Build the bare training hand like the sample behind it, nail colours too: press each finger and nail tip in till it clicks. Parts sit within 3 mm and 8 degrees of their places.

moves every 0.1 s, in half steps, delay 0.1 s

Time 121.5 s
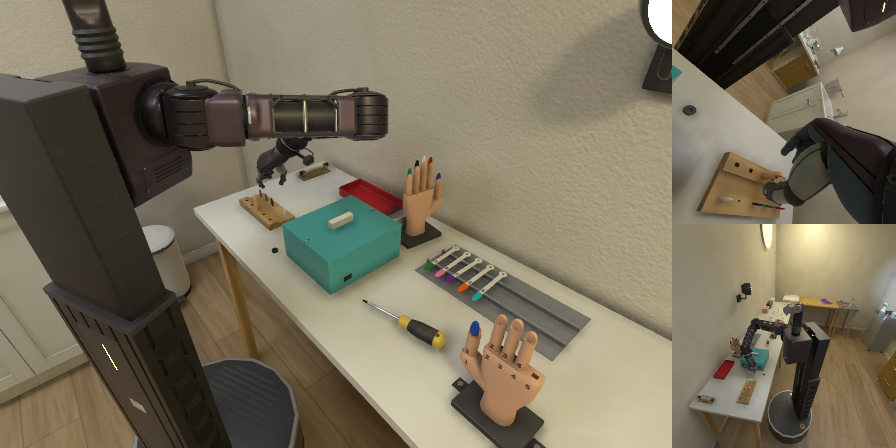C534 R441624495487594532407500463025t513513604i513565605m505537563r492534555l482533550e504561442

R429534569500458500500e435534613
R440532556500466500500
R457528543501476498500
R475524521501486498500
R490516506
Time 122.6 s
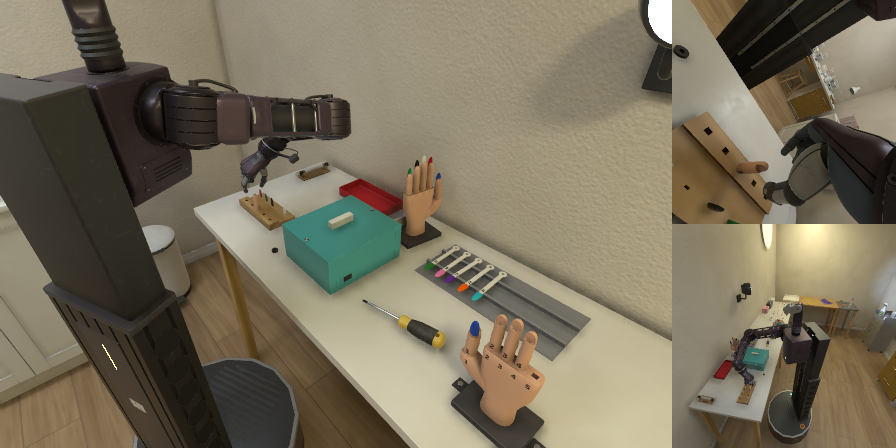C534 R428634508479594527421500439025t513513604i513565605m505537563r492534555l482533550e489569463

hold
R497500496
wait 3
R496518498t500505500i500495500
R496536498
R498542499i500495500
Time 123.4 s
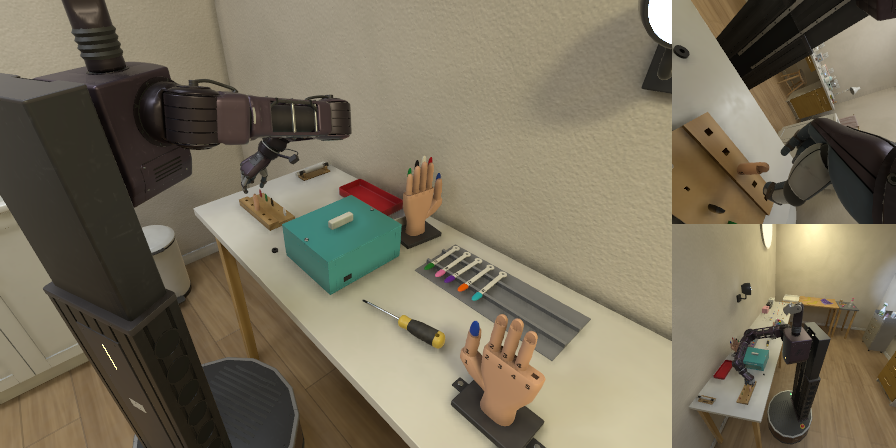C534 R428636508479594527421500439022t513515604i513563605m505537563r492534555l482533550e489571463

R498536499t500504500i500495500
R498526499i500495500
R496516498t500503500i500495500
Rt500503500i500495500
Rt500503500i500495500
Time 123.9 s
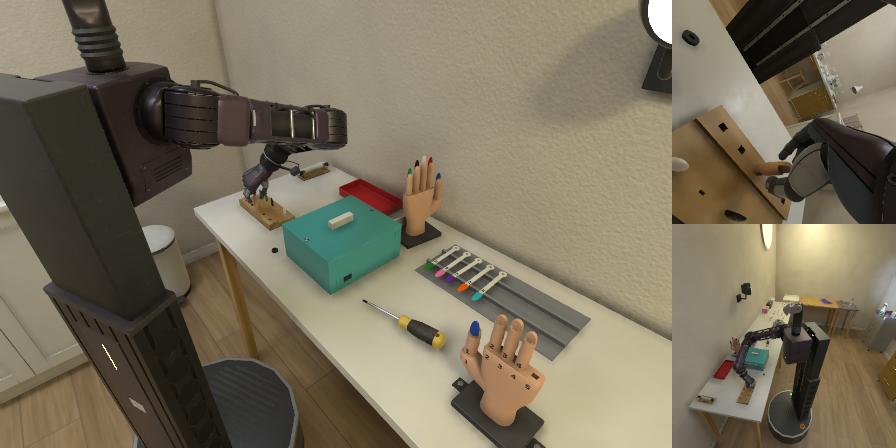C534 R428644507479594527421500439014t513520604i513556605m505537563r492534555l482533550e487575463

Rt499503500i500495500
Rt499504500i500494500
Rt500504500i501494500
Rt500504500i501494500
Rt501502499i501496498
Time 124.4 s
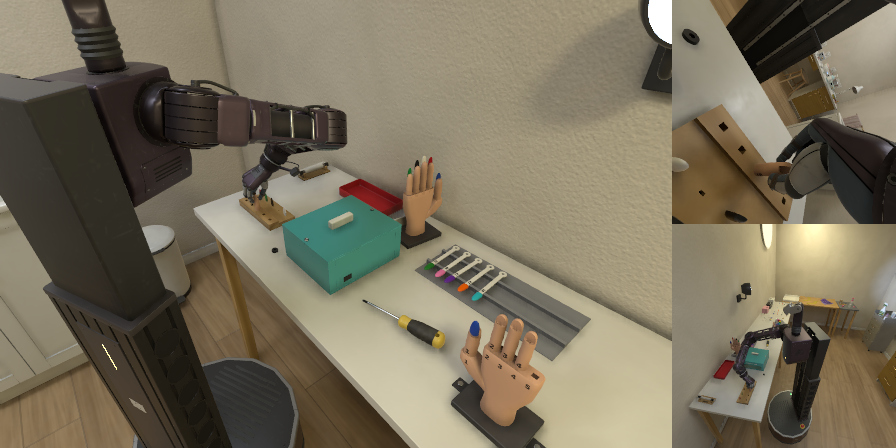C534 R428644507479594527421500439007t512524604i513549606m505537563r492534555l482533550e487575463

R498492499t501507498i501492496m500500498r500500498l500500499
R500480500m500500497l500500498
R501464498t501509498i501493498r500500497
R504450493500504500500m500500497l501500498
R524444472500516500500r499500498l501501498
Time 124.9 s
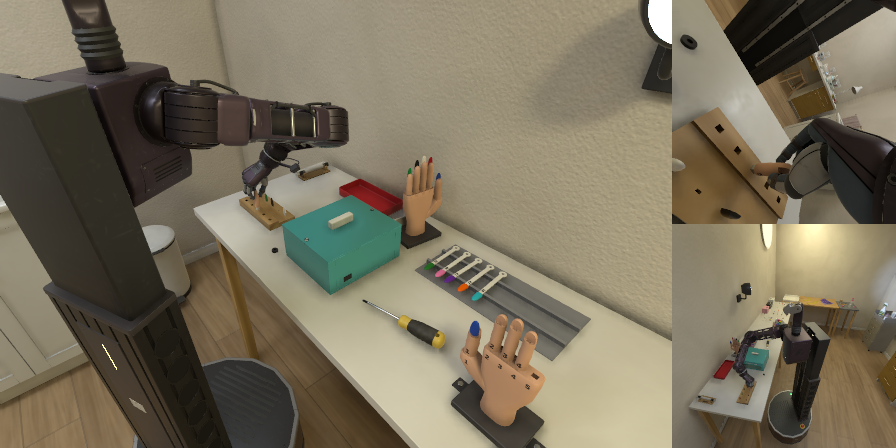C534 R428638507479594527421500439006t513524604i513548605m505537560r492534553l482533548e490571462

R545444449500528500500m500500497r499500498
R562448431500538500500
R567454427499540502500i501492497m500500497r500500498l500500498
R568456425497542501500
R566460424498542499500
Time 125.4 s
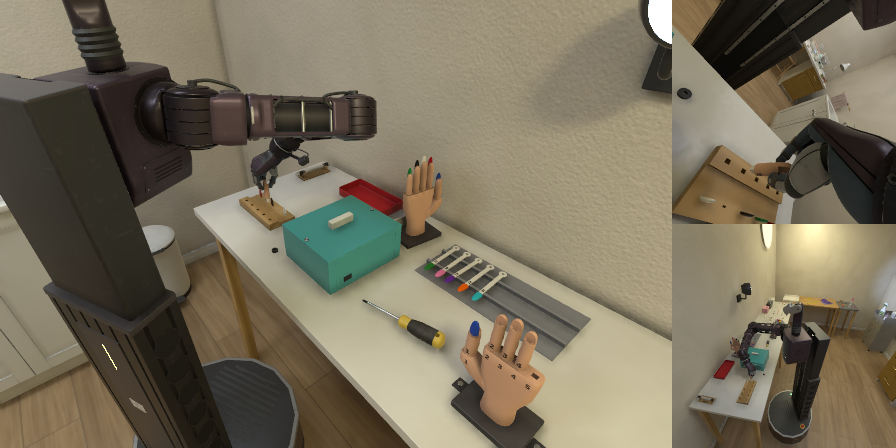C534 R443625493488594532407500465006t513524604i513548605m505537556r491534550l482534545e506560436

R566460424500544500500
R567462422500544500500t500508498m500500499r500501499l500501499
R567464422498542499500
R567466422498542499500
R568466423500544500500
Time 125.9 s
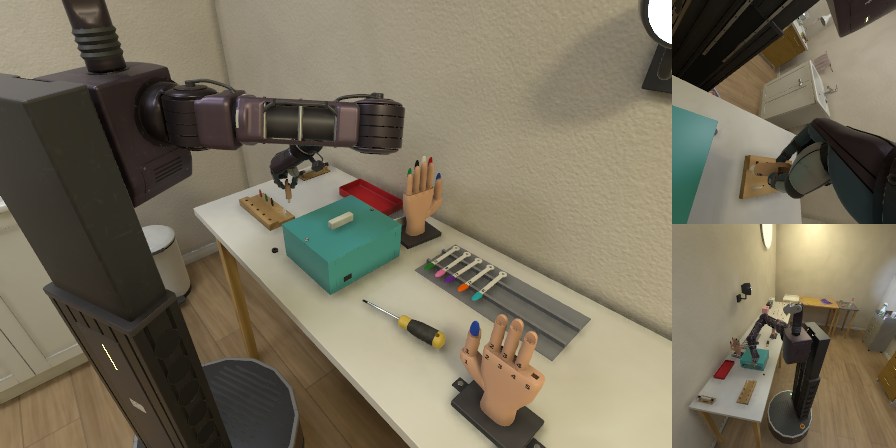C534 R462615472501594534400500504006t512524604i513548605m505537555r492535549l482535544e508553397

R567466422500544500500
R566468420498544499500
R568468421498544499500e423496377
R568468421498546499500e416502387
R566470420500546500500e412502405
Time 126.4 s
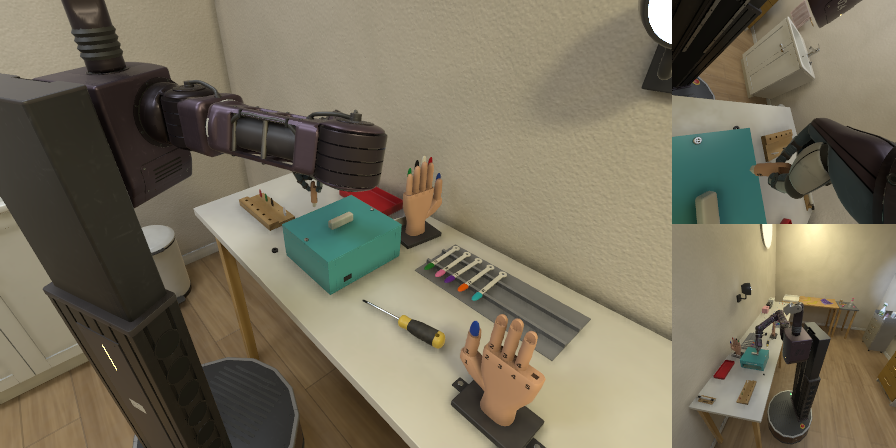C534 R480606451515594531410500543006t512524604i513548605m505537555r492535548l482535544e491551363

R567472418499546502500e412502419
R566472420498544499500
R566472420498544499500
R563474420498544499500e430500458
R564474419498546499500
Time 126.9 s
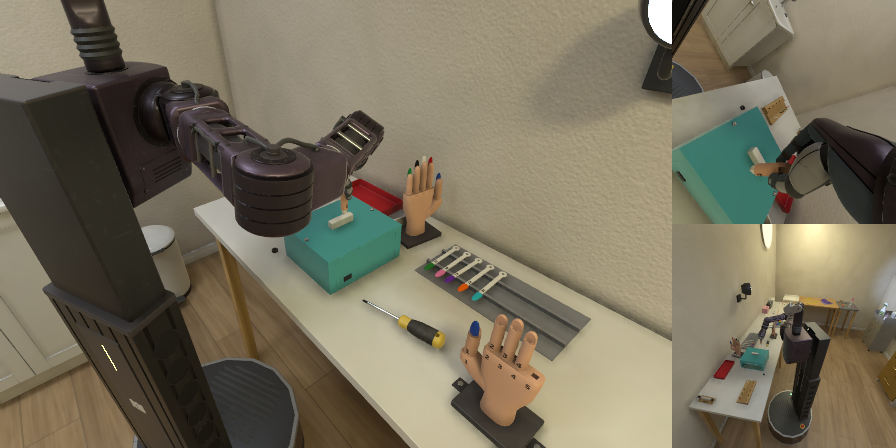C534 R498598428526594522435500576006t512524604i513548605m505537555r492535548l482535544e469551346

R564474419500546500500
R565474417500546500500
R564476419498544499500e465494486
R564478419498546499500e469496490
R562478418498546499500e479494493
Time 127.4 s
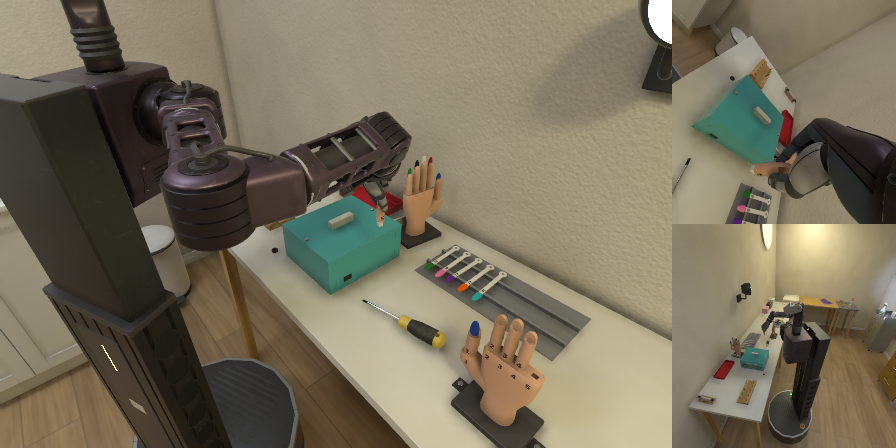C534 R518591403533594509475500597006t512524604i513548605m505537555r492535548l482535544e457549340

R562480415498546499500
R562480415498546499500
R561482417498546499500
R563484413498546499500e504488502
R563486413500546500500e512494504
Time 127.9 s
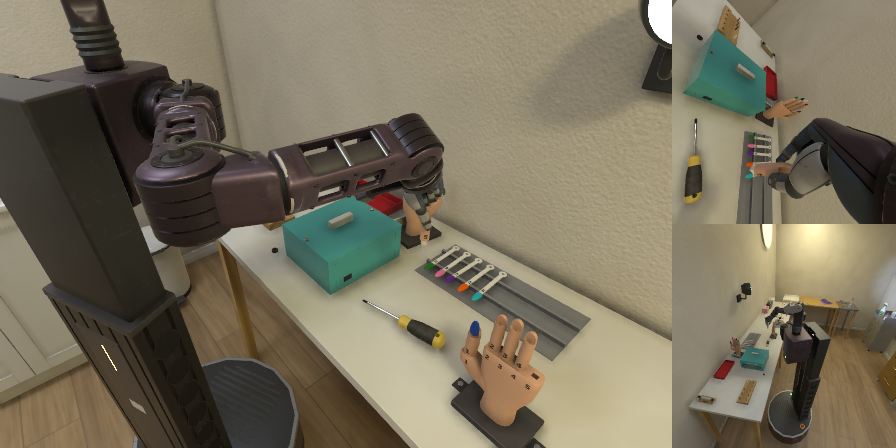C534 R532587381534594496513500599006t512524604i513548605m505537555r492535548l482535544e455545340

R563488413500546500500
R561490412498546499500t502508498i501493498r500501500
R561494412496546498500
R558500413498546499500
R559508411498546499500e539506516
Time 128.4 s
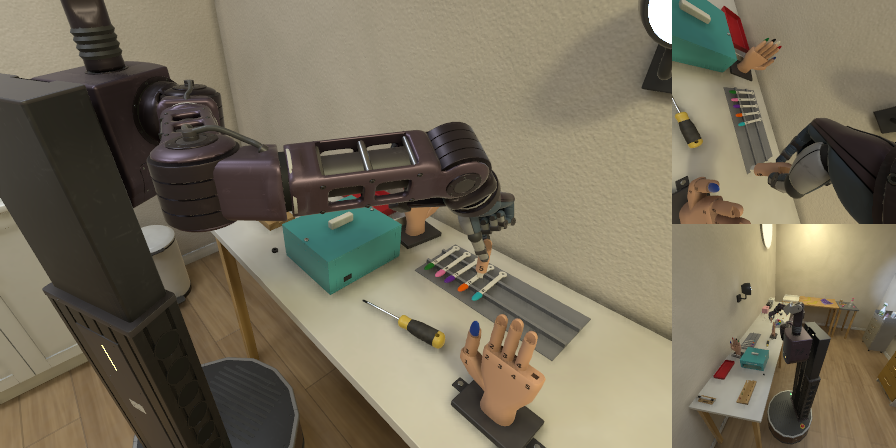C534 R549584357529594483552500585006t513524604i513548606m505537555r492536548l482535544e461542342

R557522415498546499500
R552536424498540499500
R539552444498530499500
R523564469496518498500
R510566490
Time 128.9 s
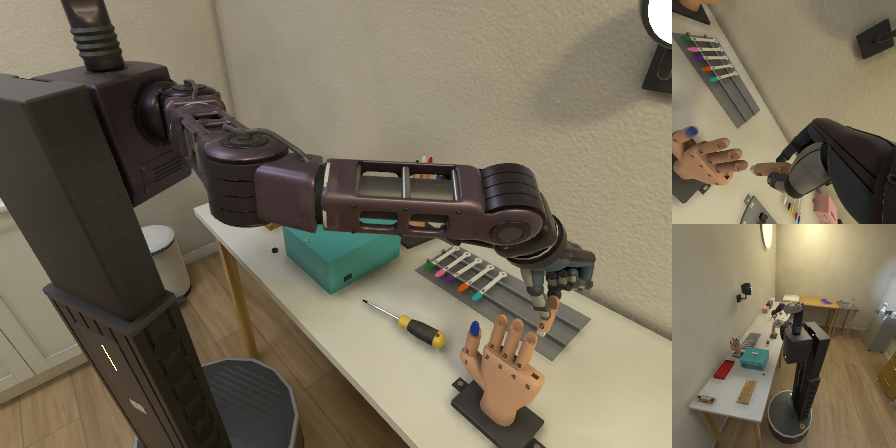C534 R561594336521594474578500563006t513524604i513548606m505537555r492536548l482535544e471547347

R502558501498502499500
R499540506
R499524506
R498510504
R498502504
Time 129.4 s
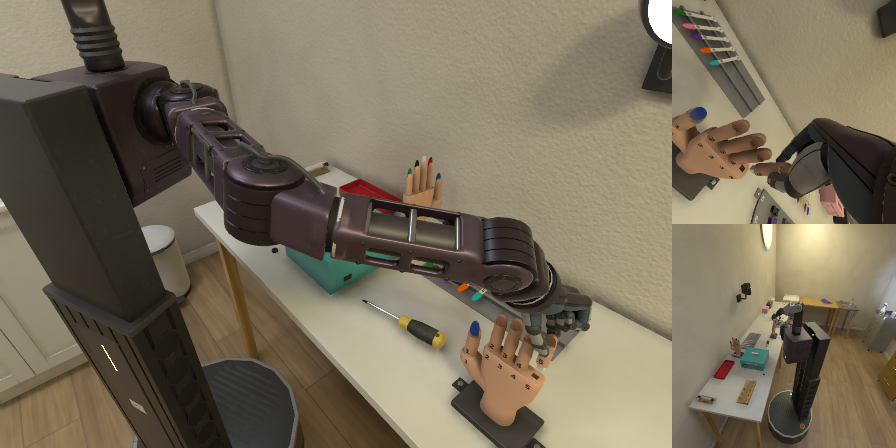C534 R562605335521594473579500561006t513524604i513548606m505537555r492536548l482535544e472552347

hold
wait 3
R498498508
hold
R499498506t500508498
hold
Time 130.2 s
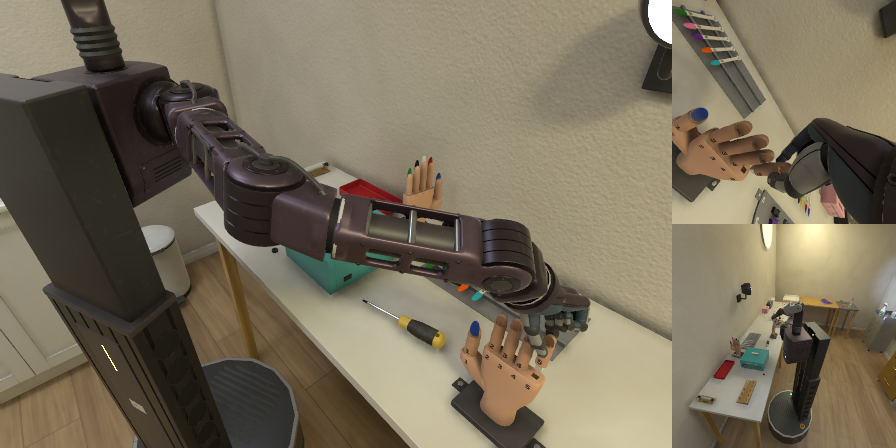C534 R562605336521594473579500561006t513524604i513548606m505537555r492536548l482535544e472552347

hold
hold
hold
hold
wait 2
R498508504501504503500
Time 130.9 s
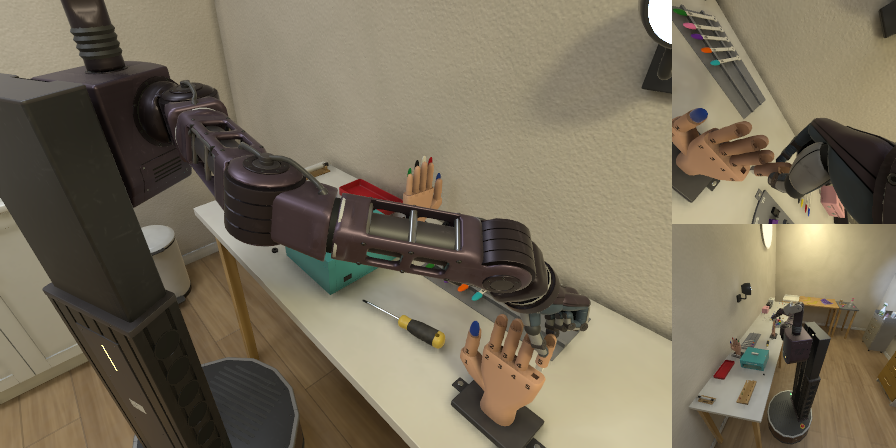C534 R562605336521594473579500561006t513524604i513548606m505537555r492536548l482535544e472552347

R498520504500506504500
R500520504
R500514504500502500500
R498512504
R496510503
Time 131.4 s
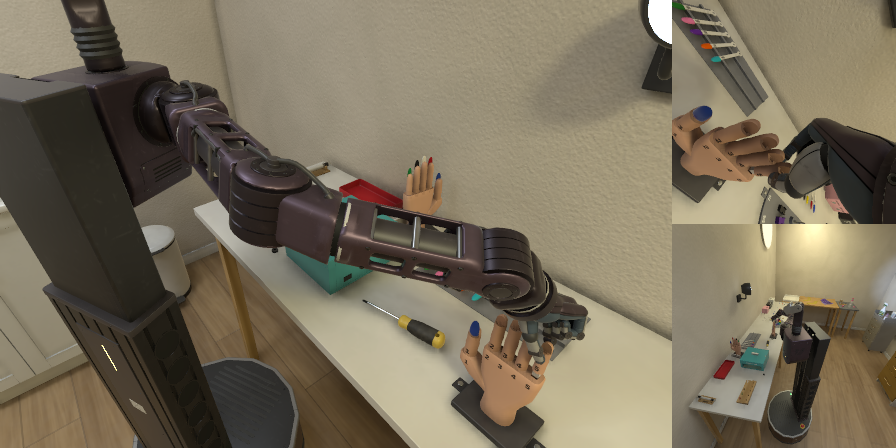C534 R562610336518594473581501559006t513524604i513548606m505537555r492536548l482535544e473554348

hold
R498500504
hold
hold
R500510504500510500500t501518494i503482493m500500501l500500501
R500520504500516500500t504532485i507470482
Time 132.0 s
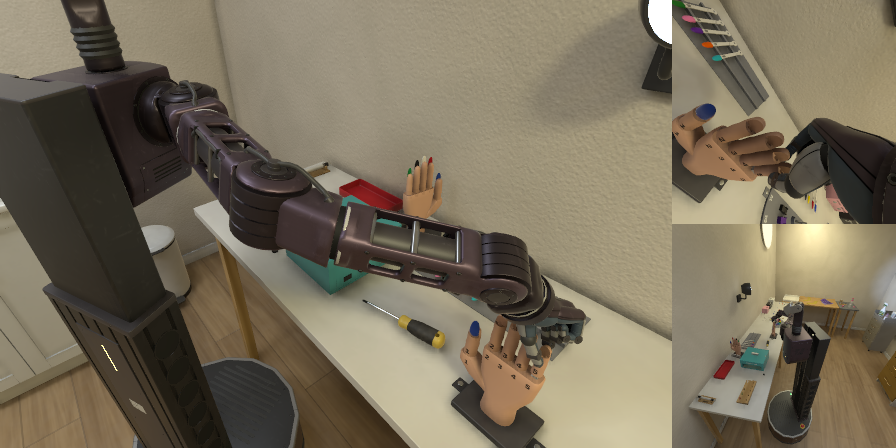C534 R562612336518594472582501557005t512525604i515548606m505537555r492536548l482535544e473554348

R501524503500512500500t506541476i508462472m500500499
R500524500i506462471r500500499l500500499
R499526497t509541475i508463472
R502528496t509540476i509462471m500500499
R502528496
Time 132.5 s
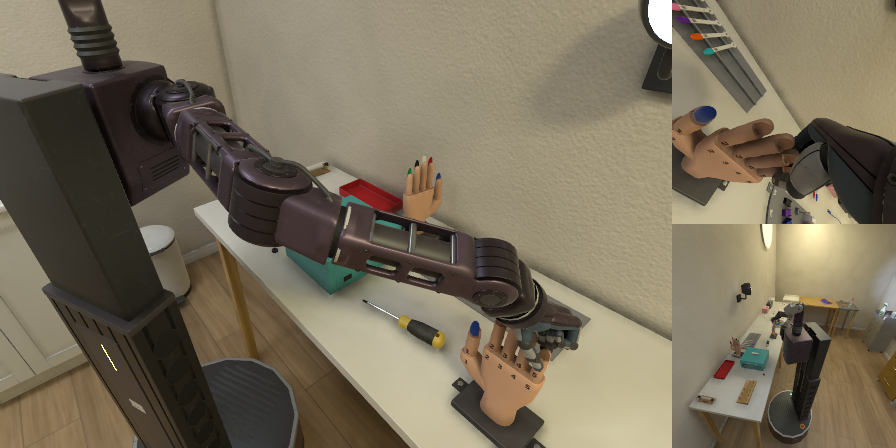C534 R562614336517594472585500552002t508528603i513548605m505537554r492536548l481535543e474555349

hold
hold
R503512499e498510499
R502500501
R502496501
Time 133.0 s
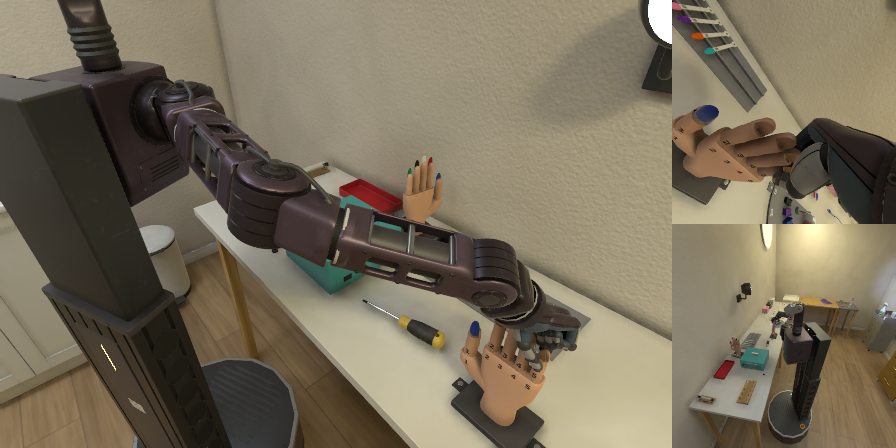C534 R562614336516595472585501552003t510527603i514548605m505537553r492536548l481535543e473555349

R501496503
hold
R501496503
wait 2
R500498504t503522491i504477489
Rt499500500i500499500
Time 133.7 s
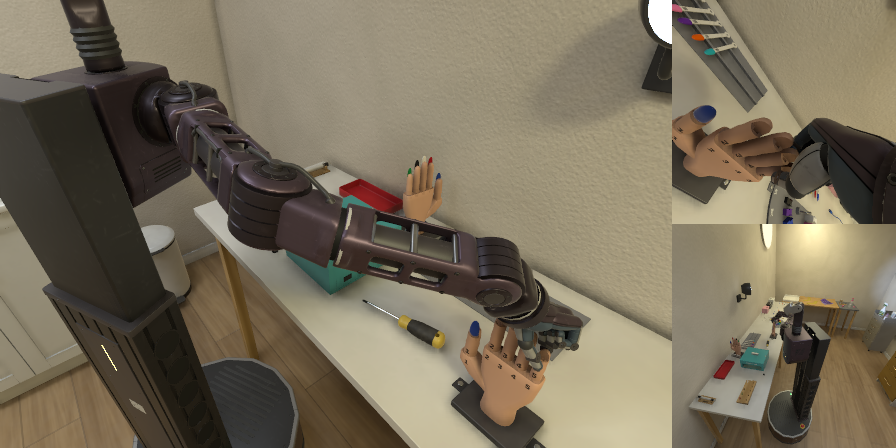C534 R562614336516595472585501552003t510527603i514548605m505537553r492536548l481535543e473554348

R501494503t500498500i500502500
R501486503t500497500i499504500
R499468502t501495500i499509500m500500502r500500501l500500501
R495452504t502496500m500499504r500498503l501498502
R491436513500496500500t502498501r500498506l501498503
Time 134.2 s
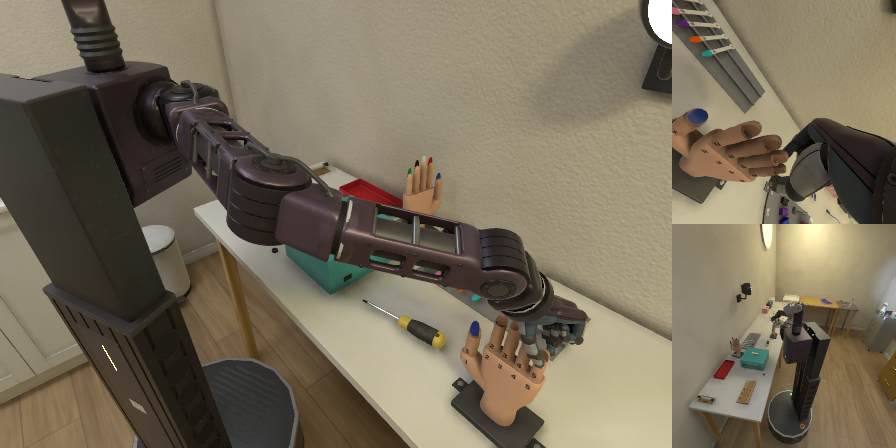C534 R562608336516595472585501552013t511521604i513556606m505537555r492535549l482534544e472551348

R482430525500490500500i500502500m500498504l500499502
R465438549498478499500t501501500m500499503l500500502
R448454572498466499500m500499503r500500502e451480476
R438470585500460500500t501501500m500500502r500500502
R436484590500456500500l500500501
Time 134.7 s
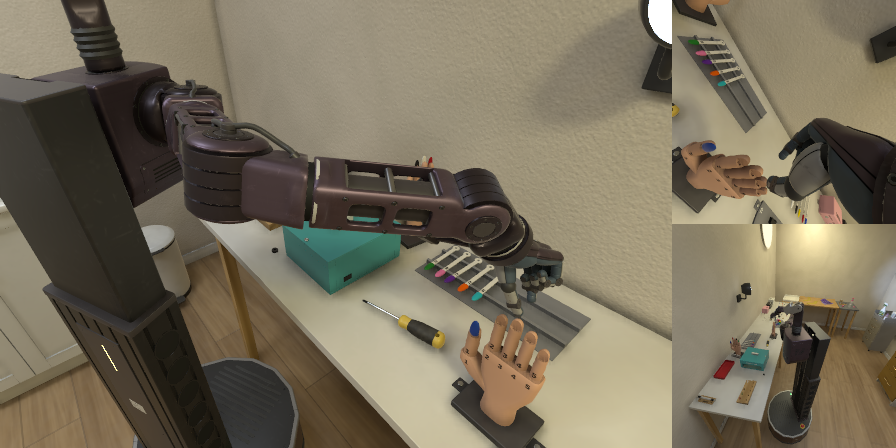C534 R552594350523594475571501570013t512521604i513558606m505535560r492534554l482533547e461542342

R435494595500456500500m500501501l500500501
R435500596500454500500m500501501l500500501
R434506594500454500500m500501501l500500501e472520489
R434508594503456499500m500501501l501500502
R433510596503456499500m500501501
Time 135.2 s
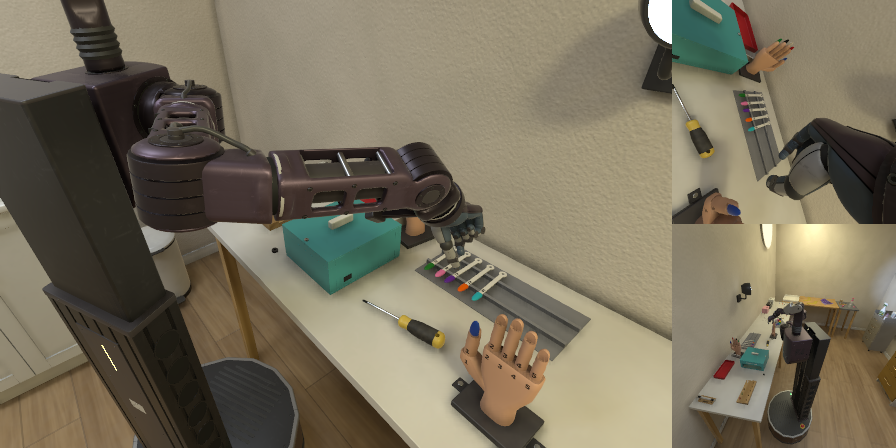C534 R534594376533594487535501594013t513521605i513558606m505536562r492534555l482533549e452543339

R434512594500454500500
R435516596500454500500e496518498
R435516595502456501500e505524498
R435516595502454501500e512522502
R436518593502454501500e523514503
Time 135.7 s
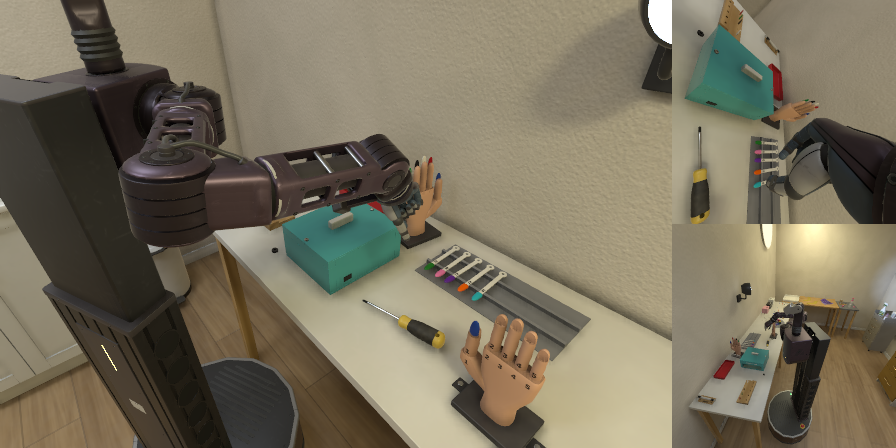C534 R519597398536593499499501600014t513521605i513558606m505537562r492534555l483533550e452546339

R436520593500456500500e528516506
R436518593501456498500
R436522593503456499500
R437520591502456501500
R437522591500456500500
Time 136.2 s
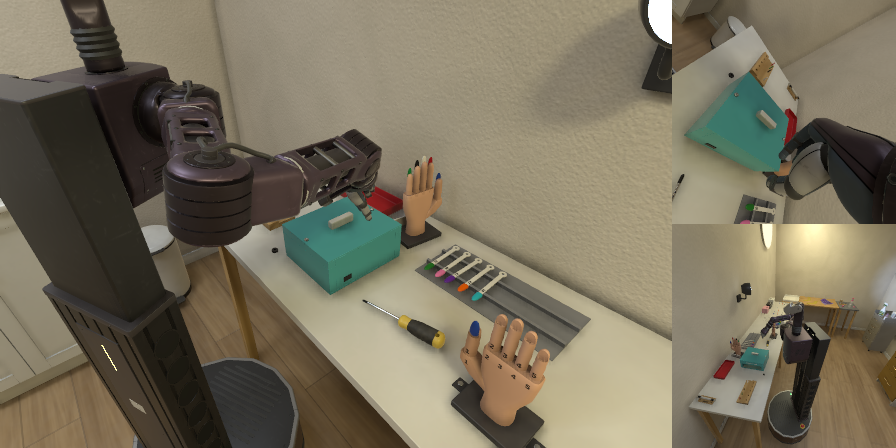C534 R500603424533593515456501590014t513521605i513558606m505537562r492534555l483533550e463547343

R437522591500456500500e578514537
R437522591502458501500e582516546
R437522591503458499500e590512560
R438524589501458498500
R437526591500456500500
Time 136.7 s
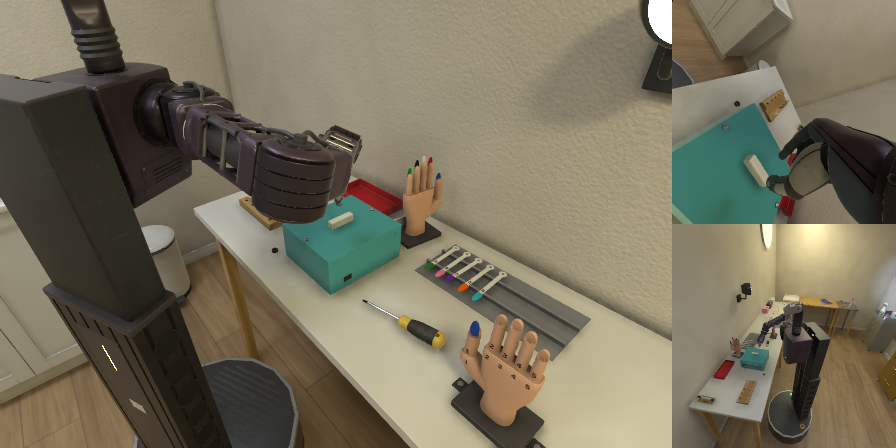C534 R484610448526593527425501566014t513521605i513558606m505537562r492534555l483533550e485550357

R439526592502456501500
R439526592502458501500
R438526589502458501500
R437526589503456499500
R437526589503456499500e544510642
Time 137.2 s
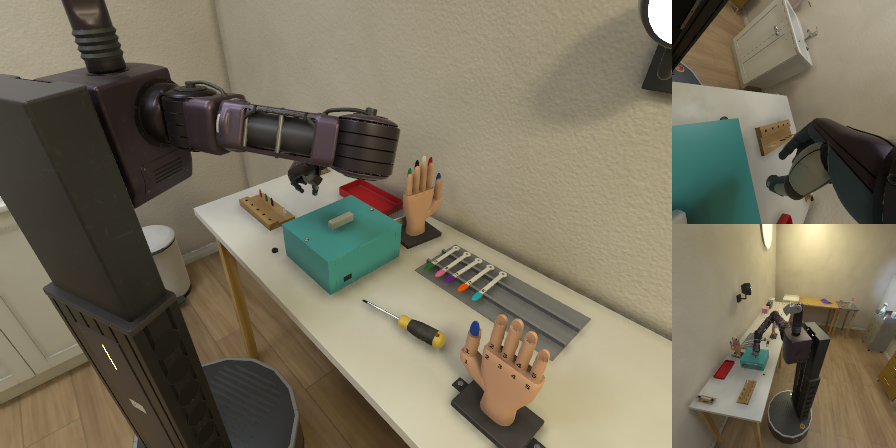C534 R470616469514593535407501536014t513521605i513558606m505537562r492534555l483533550e506553389

R436528590503458499500
R438528589500458500500
R438530589500458500500
R439528588503458499500
R439528588503458499500
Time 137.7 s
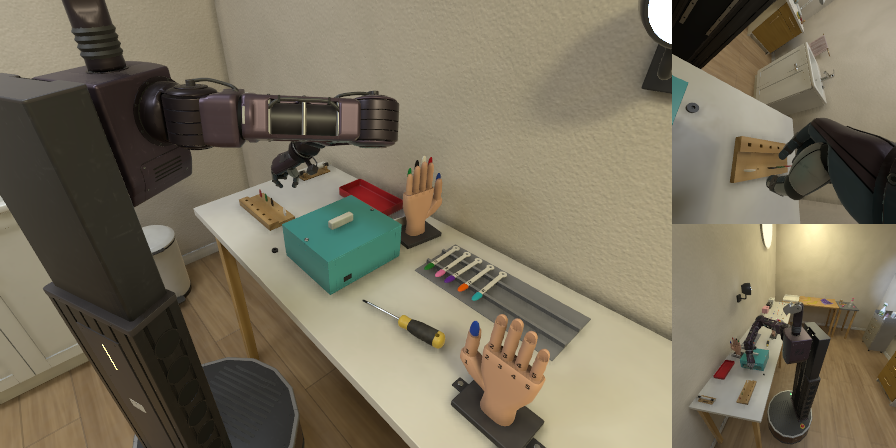C534 R453624493500592539400501497014t513521605i513558606m505537562r492534555l483533550e508558427

R439530588502458501500
R439532588502458501500
R439532588502458501500
R440532586503458499500
R441534584503460499500
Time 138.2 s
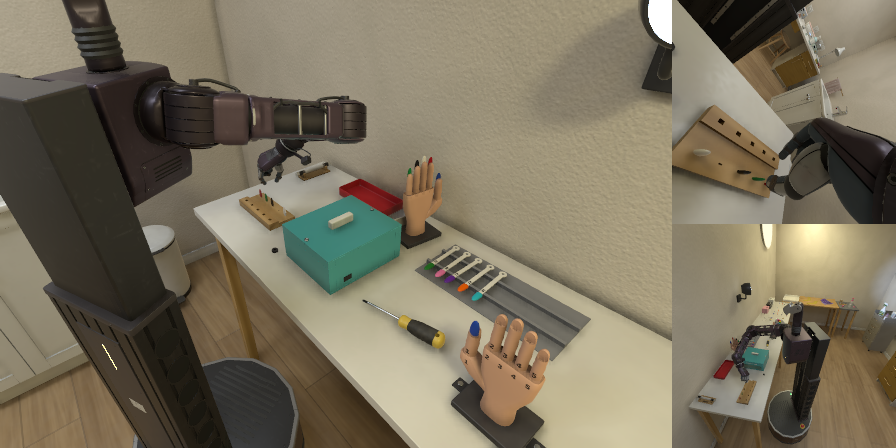C534 R437633517484592536409500459014t513521605i513558606m505537562r492534555l483533550e493569458

R446536580503464499500
R456532565503470499500
R466530546502478501500
R482522525501490498500
R494518508501496498500
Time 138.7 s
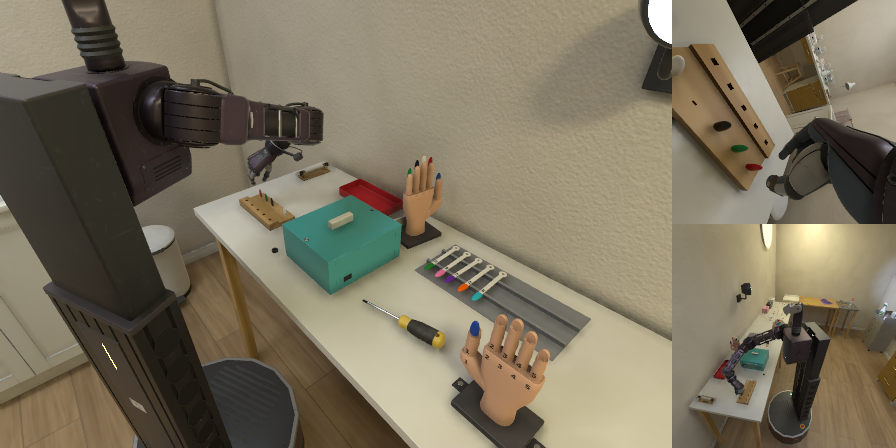C534 R427641532475592531421499438014t513521605i513558606m505537562r492534555l483533550e471577475

hold
hold
hold
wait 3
R499500497
R498500495
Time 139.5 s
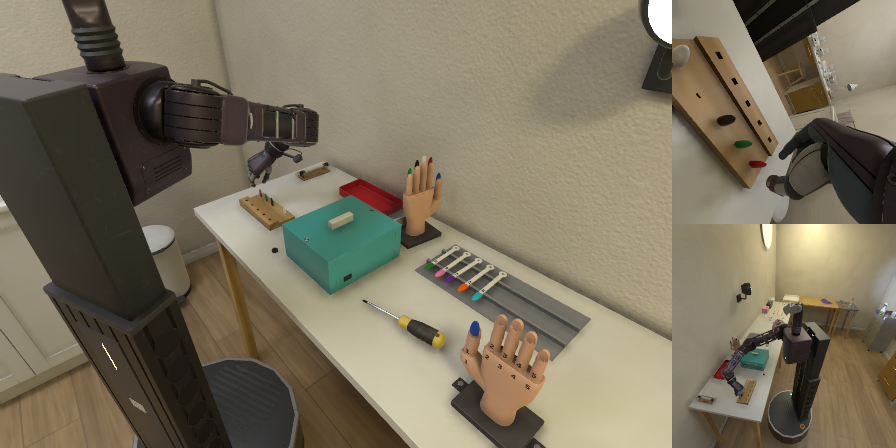C534 R427642532475591532421500438014t513521605i513558606m505537562r492534555l483533550e471577475

hold
hold
hold
R496518498t500505500i500494500
R496534498
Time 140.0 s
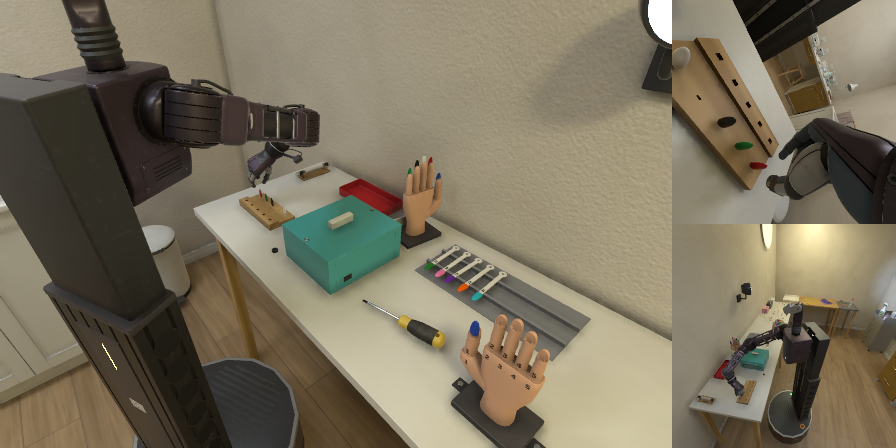C534 R427645531475591532421500438010t513523605i513555606m505537562r492534555l483533550e470578475

R496534498t500505500i500493500
R497520501t500505500i501493500
Rt500505500i501493500
R498502499t500505500i501493500
Rt500505500i501494499
